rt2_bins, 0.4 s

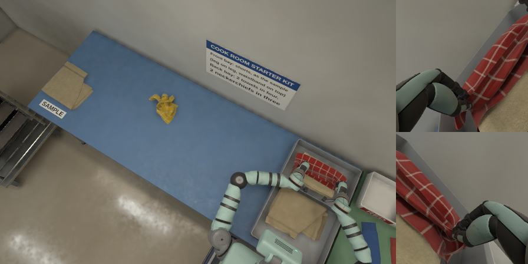R 743 -186 88, 35 1 -93, 93 8 35, 0, tips 14 33 104, 18 41 105, 3 39 105. L 736 23 89, 35 1 -94, -93 11 -35, 0, tips 12 -31 104, 18 -41 105, 4 -41 106. Base. Camera 113 296 1707, 28 20 -94, 54 -84 -2

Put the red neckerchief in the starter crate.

0 125 128 125 128 135 128 253 128 128 128 128 128 128 128 128 128 125 128 125 127 135 128 255 128 128 128 128 128 128 128 128 128 128 128 128
